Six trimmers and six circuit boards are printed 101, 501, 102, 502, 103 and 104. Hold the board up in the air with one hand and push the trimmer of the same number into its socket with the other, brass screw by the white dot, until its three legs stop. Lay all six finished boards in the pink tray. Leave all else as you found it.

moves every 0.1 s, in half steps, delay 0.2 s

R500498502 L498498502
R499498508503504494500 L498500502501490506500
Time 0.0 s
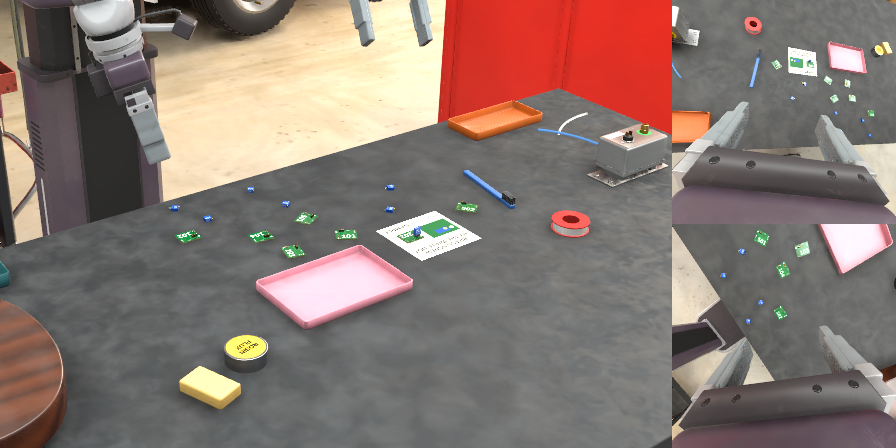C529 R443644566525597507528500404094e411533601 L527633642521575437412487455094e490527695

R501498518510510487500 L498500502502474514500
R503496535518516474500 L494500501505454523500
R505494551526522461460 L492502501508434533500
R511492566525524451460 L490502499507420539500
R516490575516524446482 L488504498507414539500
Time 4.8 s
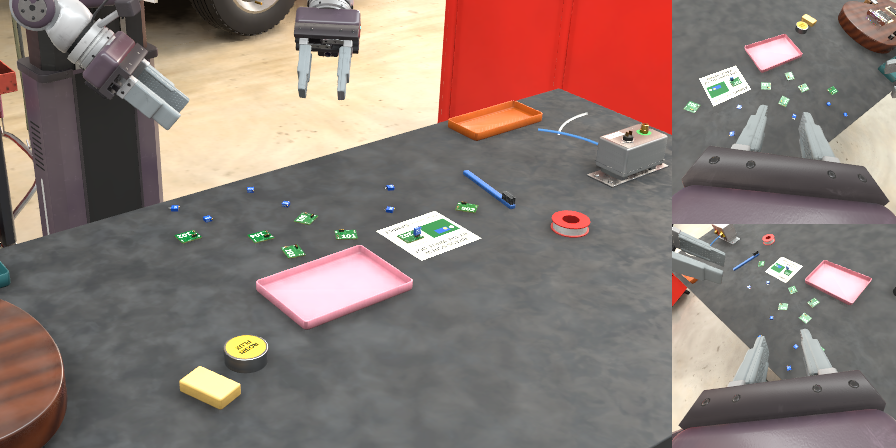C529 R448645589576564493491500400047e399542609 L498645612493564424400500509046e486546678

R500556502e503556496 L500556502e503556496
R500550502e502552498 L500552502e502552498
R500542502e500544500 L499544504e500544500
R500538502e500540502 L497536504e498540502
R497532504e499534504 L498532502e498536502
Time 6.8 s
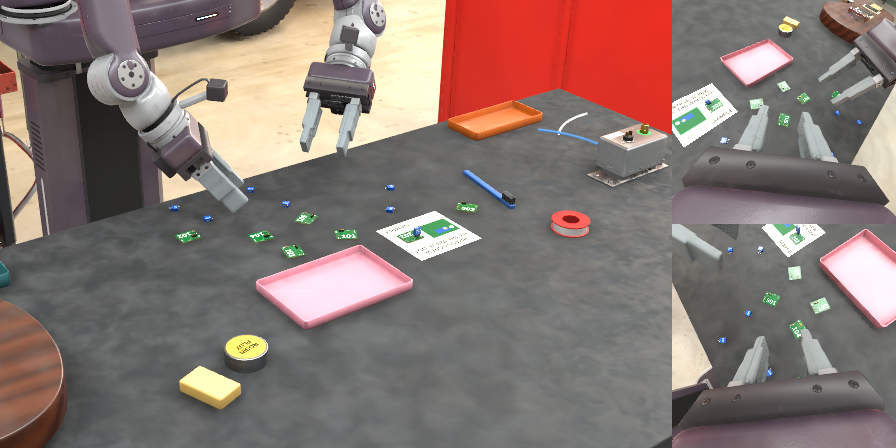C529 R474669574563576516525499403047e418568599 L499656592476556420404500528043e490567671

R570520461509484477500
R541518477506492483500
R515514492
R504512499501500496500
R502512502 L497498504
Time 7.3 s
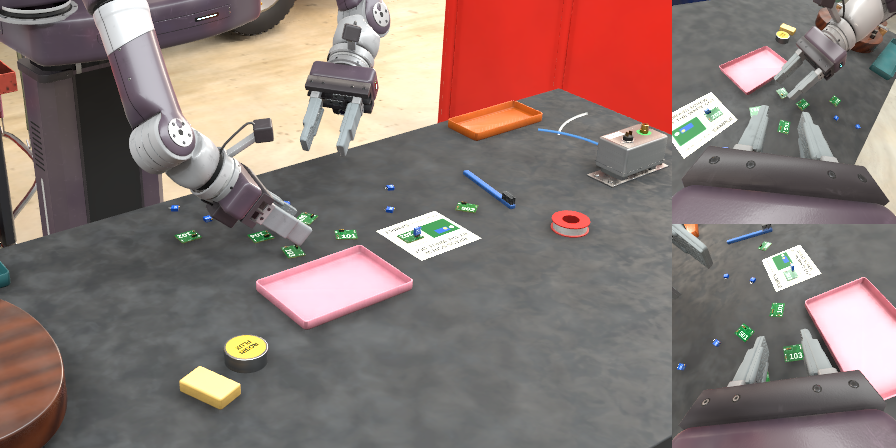C529 R490674564570565530539500408047e423589591 L499655591475554420404500529043e490567670

hold
hold
hold
R498498502
R498498500
R501498494
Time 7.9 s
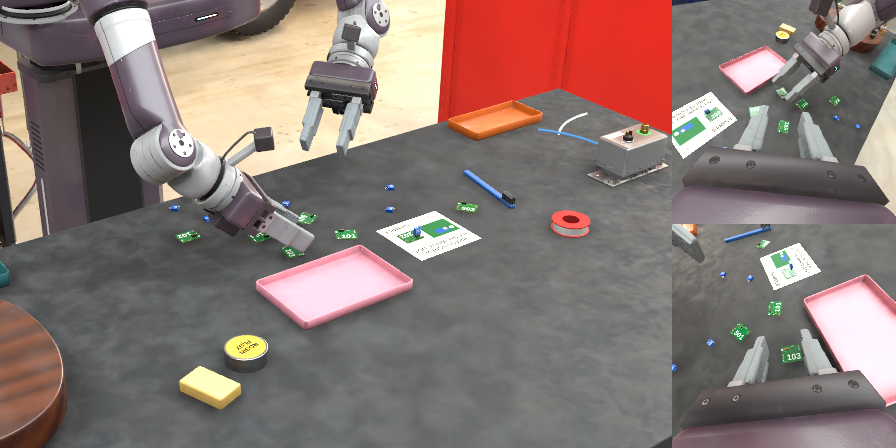C529 R490676564570564530539500408047e424592591 L499655591475554420404500529043e490567670

R499498496
R496498501
R496496499
Re508486489
hold
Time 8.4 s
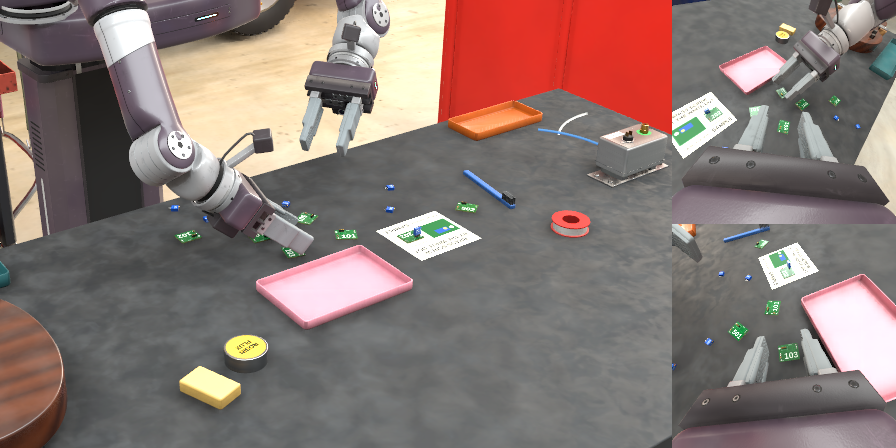C529 R490676563570564530539500408047e424591590 L499655591475554420404500529043e490567670

Re507488491
Re507488491
Re505488491
Re505488491
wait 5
R500502502497500506500
R500506500494500511500
R502508500494500515500
R502508500494500513500
R500508500495500507500
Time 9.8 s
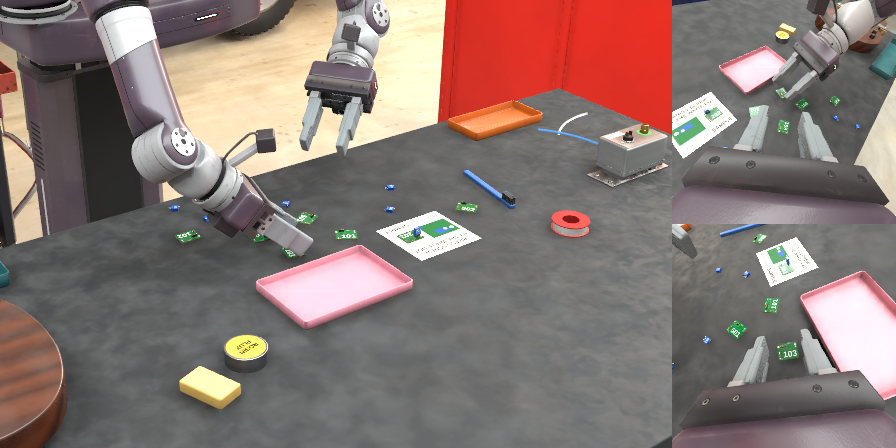C529 R490678563565570528539500408047e425590590 L499655591475554420404500529043e490567670

R500508502
hold
hold
hold
R500500502
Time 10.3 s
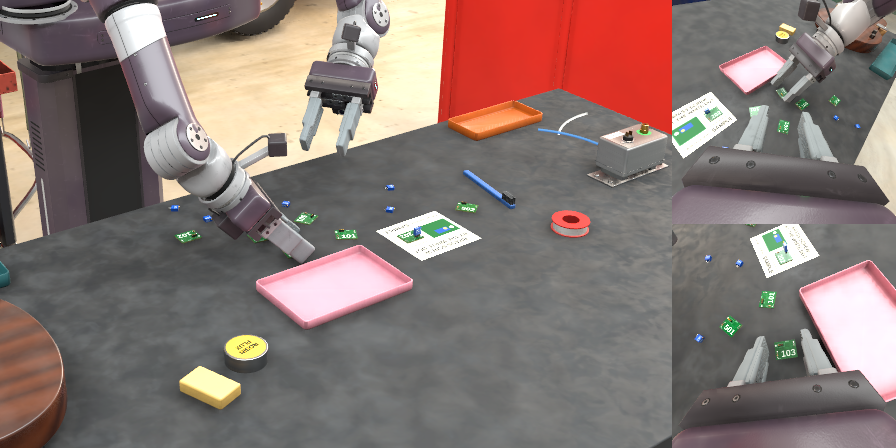C529 R490679563563573526539500408047e426591591 L499655591475554420404500529043e490567670

hold
R498502502
hold
hold
R498498502
R500496502
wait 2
R498498502500500500460
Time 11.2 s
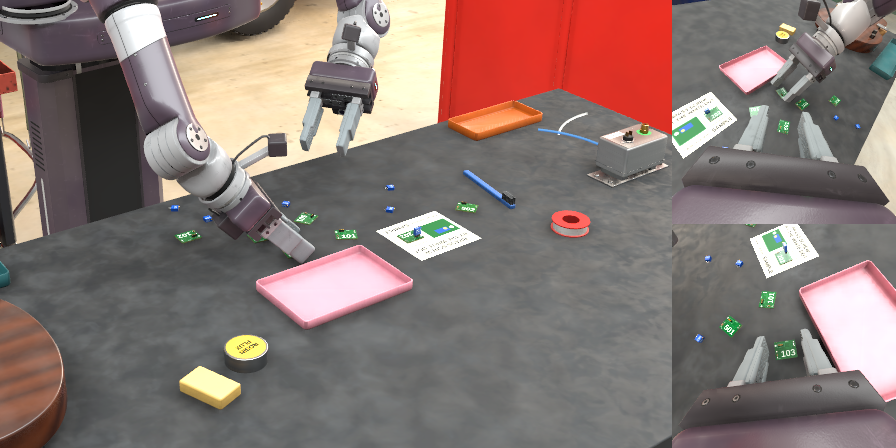C529 R490679563563573526539500408047e426591591 L499655591475554420404500529043e490567670

R498498502500500500460
R500498502500500500471
hold
hold
hold
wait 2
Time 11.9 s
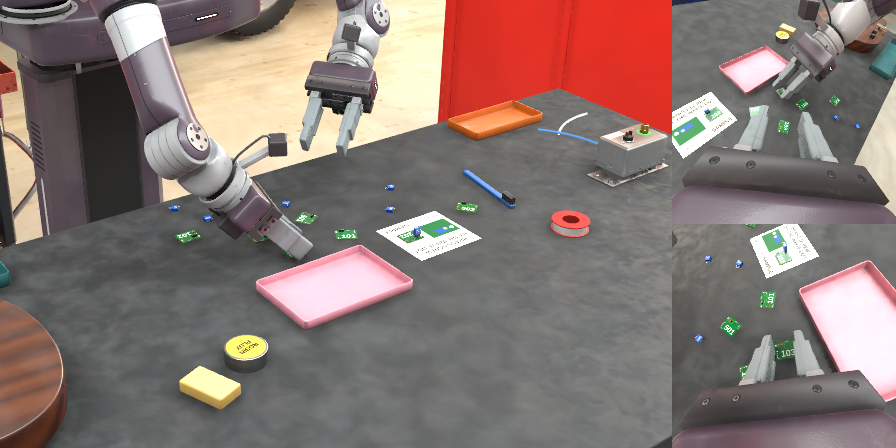C529 R490679563563573527539500408029e426591591 L499655591475554420404500529043e490567670

R497486504 L500498502497504494500
R499470506502504500500 L500498502495508489500
R501444518510516499500 L500498502496508487500
R508422533520528499500 L500498502496508487500
R511412552535546497500
R515412567547560494500 L499498504500502498500
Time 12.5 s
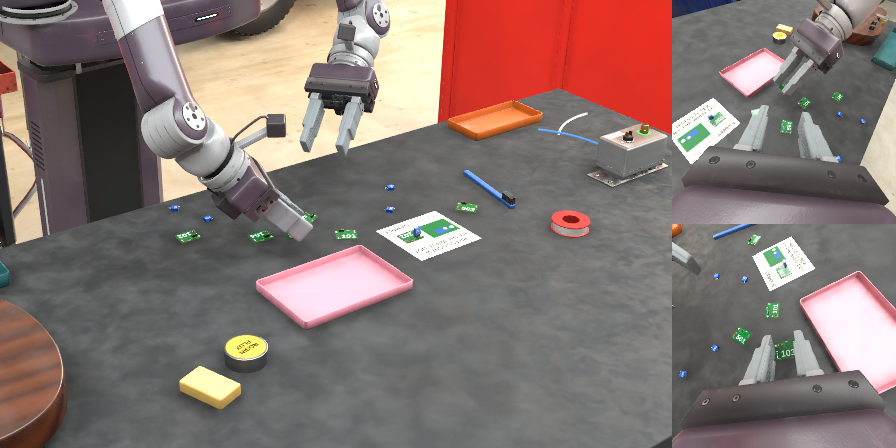C529 R491668566567571524527507404029e426579594 L499655591475554420407509535043e490568671

R516414575554562491500
R516422575554558489500
R517460567542544490500
R519498555527526492500
R513514534515512496500
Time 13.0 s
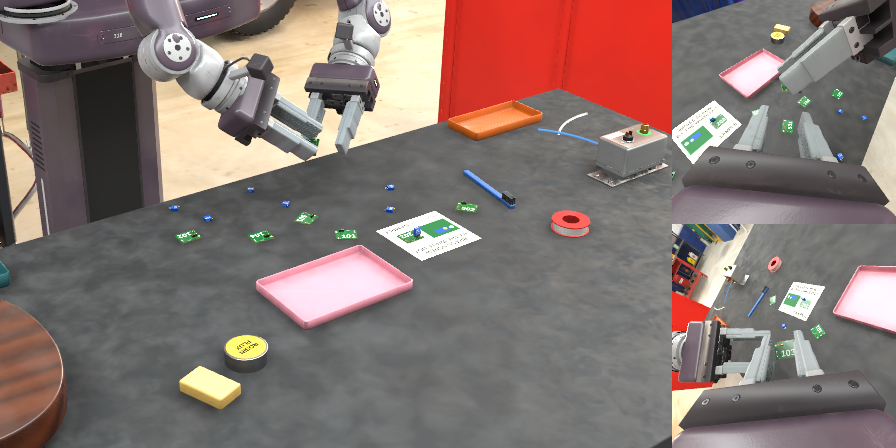C529 R496649585582557511479548415029e424559608 L499655591475554420407510536043e490568671

R506514517506504499500
R501506508
R499500504
L498498502
hold
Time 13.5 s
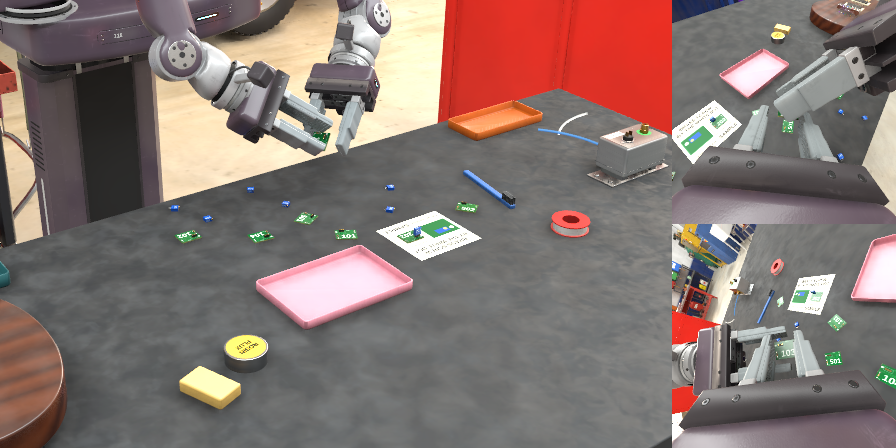C529 R498651589583554511475554420029e427560609 L499655591475554420407510536043e490568671

L498498502500500500460
L498498502500500500460
L498498502500500500469
hold
R497498504500500500515
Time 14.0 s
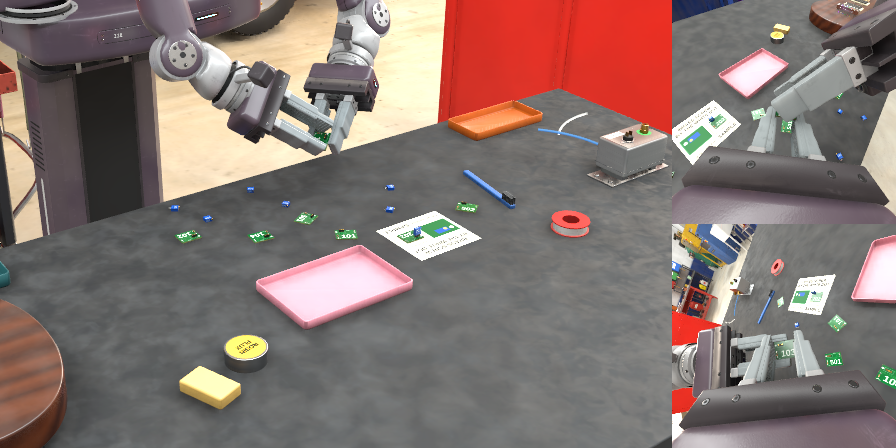C529 R499651589584554511475554420029e427560609 L499655591475554420407510536024e490568671

hold
R498498502
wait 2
R496490497 L500498502
R493480491
R490472486
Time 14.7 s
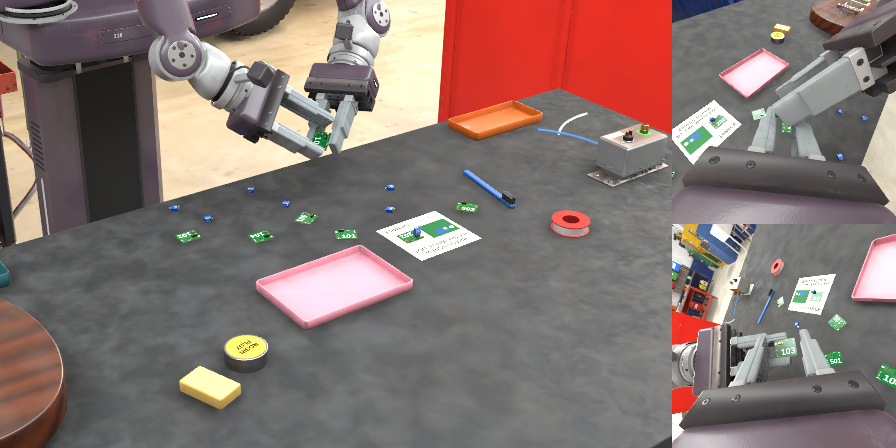C529 R498651589584554511475554420044e426560609 L499655591475554420407510536024e490568671

R490470486 L500498502
R492472487 L509496509499492504500
R491478489 L526492518498484512500
R495486495 L556486536498468526500
R500494502500498502500 L581482556501454536500
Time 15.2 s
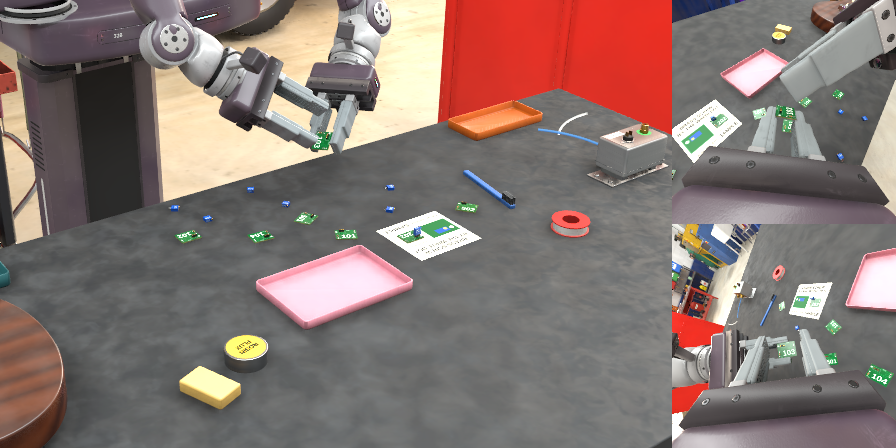C529 R496645585584554510475554420044e423555609 L501655592477554419406507532024e491567672

R509506511499490506500 L598480568500450540500
R519518525498478514500 L607478571502450541500
R536536545494462529500 L609478574505452539500
R550554561486450546500 L607478575506454533500
R561566569472448557500 L608478578504454531500
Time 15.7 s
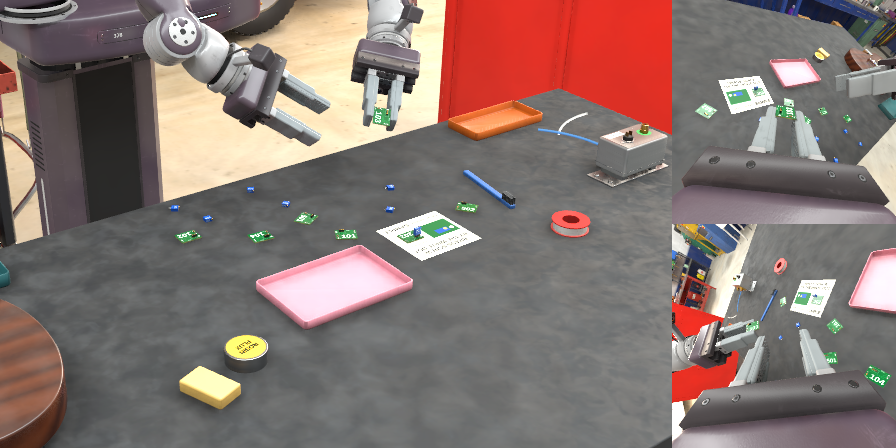C529 R499647589576561520481552417044e428558609 L526650609495549413404473490024e501562684

R565570570458452557484 L606478577504454529500
R569568568448454551500 L593480569503456525500
R568564564445456547500 L575480557501462520500
R556564548451464532500 L547486537500476512500
R540562534463474517500 L524492517499486506500
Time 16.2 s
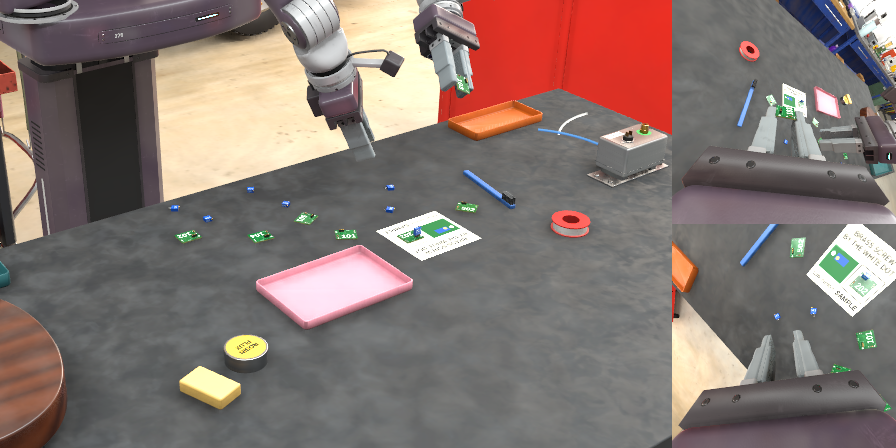C529 R518665606524596517507516401028e454576625 L554645629516553417428449453024e507557695

R518548519481486507500 L507494505
R503528506492496503500
R498512502
R496502499
hold
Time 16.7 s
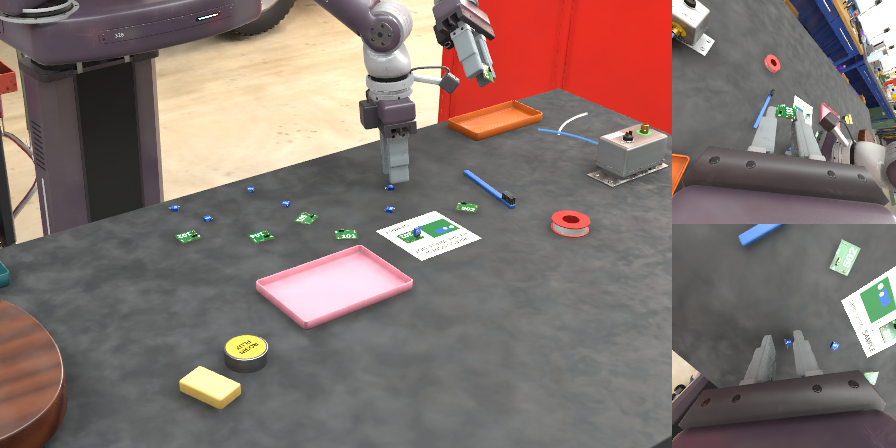C529 R526678612509600496522495403028e461591633 L559643632521554419435446447024e508557696

hold
R496498501
hold
hold
L496498497
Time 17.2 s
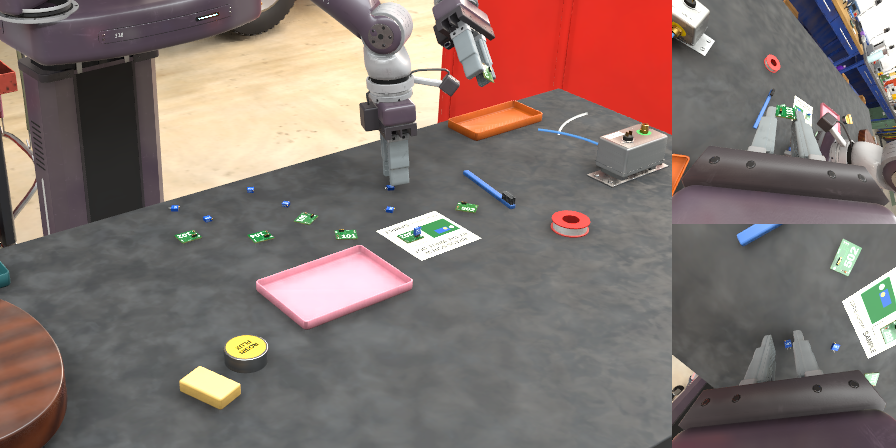C529 R526678612510599496522494403028e461591633 L559643632521554418435446447024e508557696

hold
hold
hold
R498502498500500498500
R501504496
R501506494500500498500
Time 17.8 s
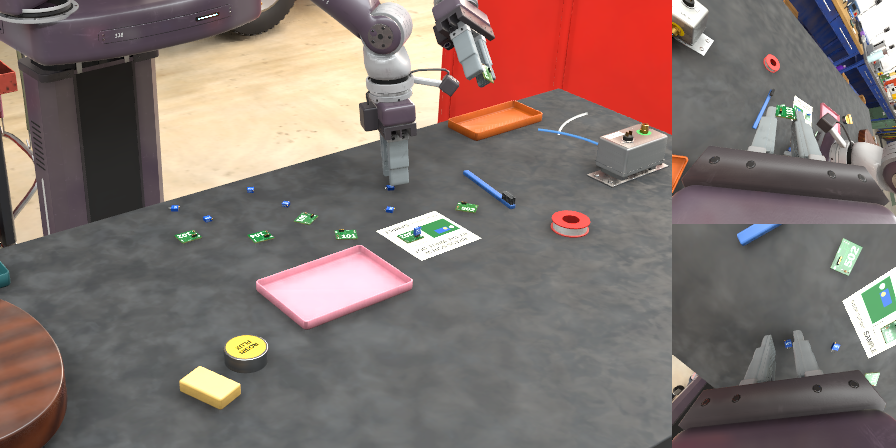C529 R526678612510599497522495403028e461591633 L559643632521554418435446447024e508557696

R503506494501500496500
R500508498 L496496499
R496508499
hold
hold
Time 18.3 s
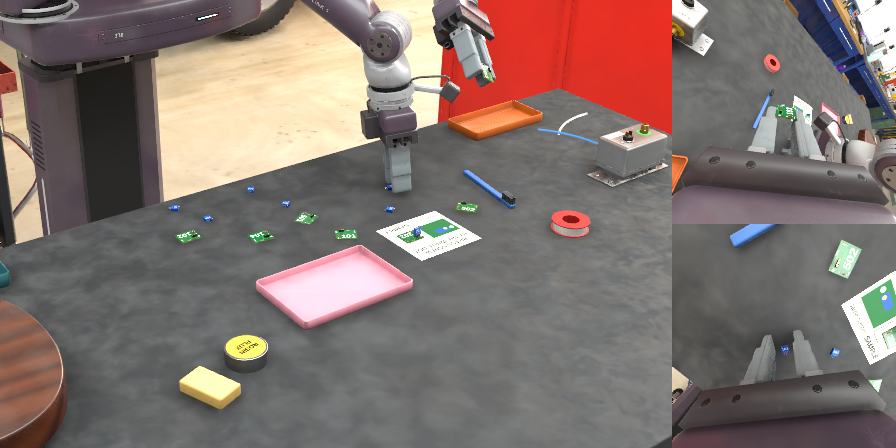C529 R527681611511599497522495403028e461594632 L559643632521554418435446447024e508557696

hold
hold
hold
R498496500
hold
hold
R498498502500500500472
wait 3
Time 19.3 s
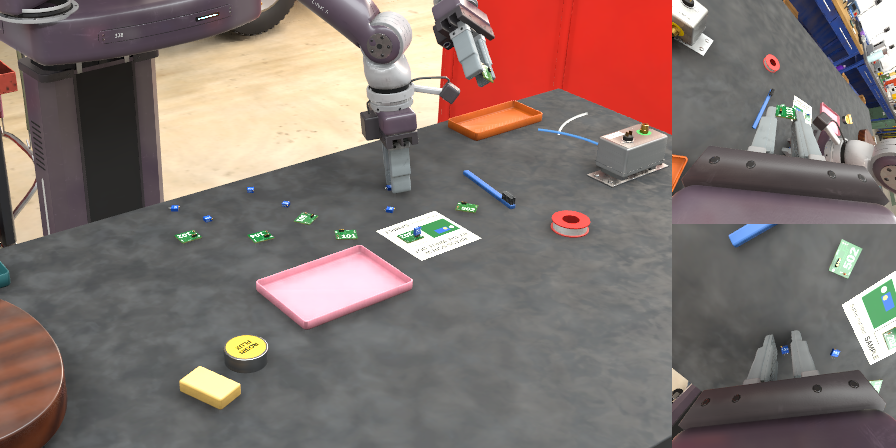C529 R527681611511599497522495403009e461594632 L559643632521554418435446447024e508557696

hold
hold
hold
R496496499
R494496499
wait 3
R496486499 L485500492502502500500
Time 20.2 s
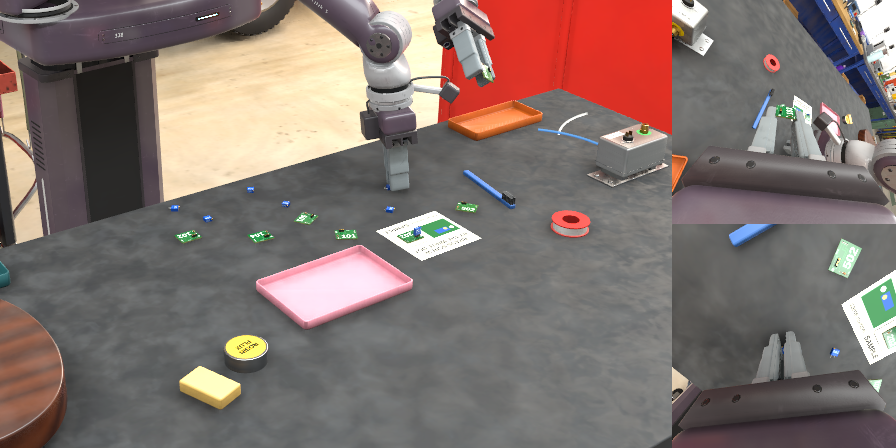C529 R527681611511599497522495403009e461593632 L559643632521554418435446447024e508557696

R492470497506502497500 L469504479502506500500
R483448490524508487500 L441508460502512498500
R474428482540514475500 L413512442502520498500
R463426473551520465500 L392516433500532502500
R459432462555524455500 L381518429497542504500
R457430448549532450500 L376520432495544503500
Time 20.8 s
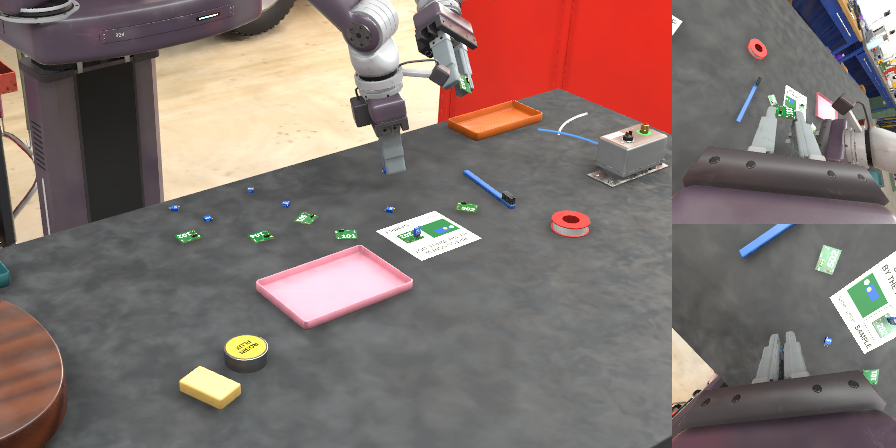C529 R523668608526595516515512402009e452576622 L544646622512556418429447454024e503557688

R455426433541542449500 L376520436495544503500
R459432430529552452500 L377522443498536502500
R465444435518560456500 L381520443498528500500
R465462447511560465500 L403516440498518498500
R465480463508554475500 L436512441500510498500
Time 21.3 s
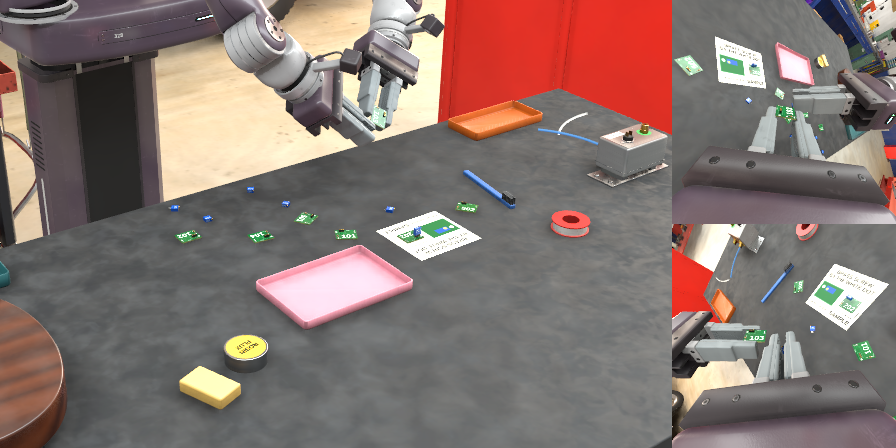C529 R512651593573563525492545411009e433562610 L511653603480554418418445484024e496563675

R474496482504536484500 L468506455
R484506500501516494500 L492502473
R493506505 L500500488
hold
hold
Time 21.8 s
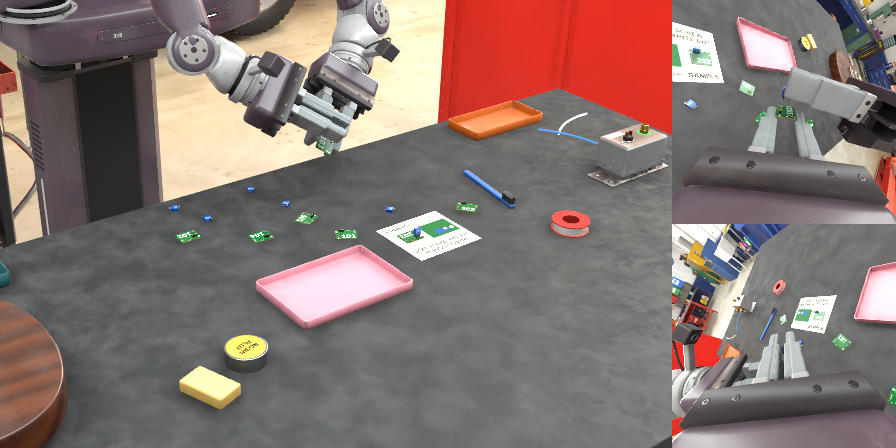C529 R505648587587549500471552420009e429560612 L498655591475554420417446489024e492566668

hold
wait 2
R501498504 L501498504
L503498505
hold
hold
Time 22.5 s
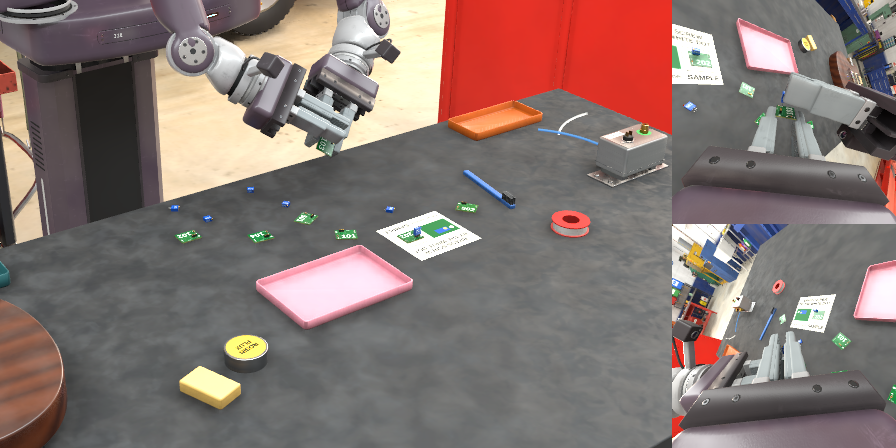C529 R505648587587549500471552420009e429560612 L499655591475554420417446489024e492566668

hold
R498502502
R495506503 L498498502
R494506501498502500500
R496502501
R497500504500500500500
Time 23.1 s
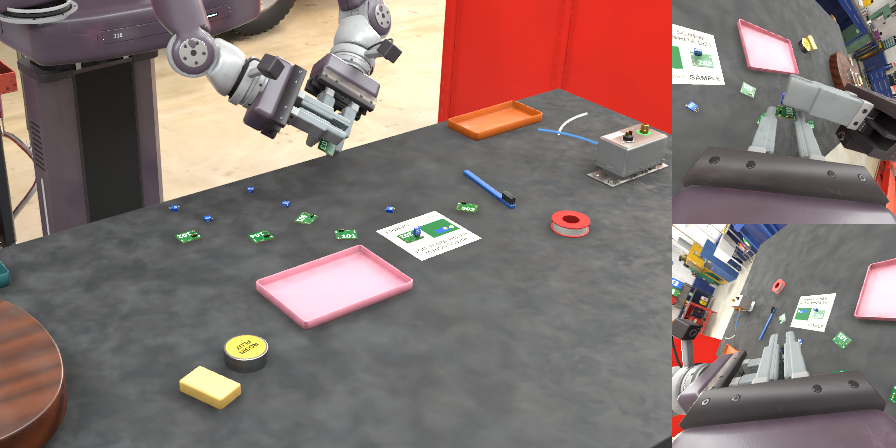C529 R505649587587549500471552420009e429561612 L499655591475554420417446489024e492566668

R497498508
R495500505
R494502501
R494502503
R495502507
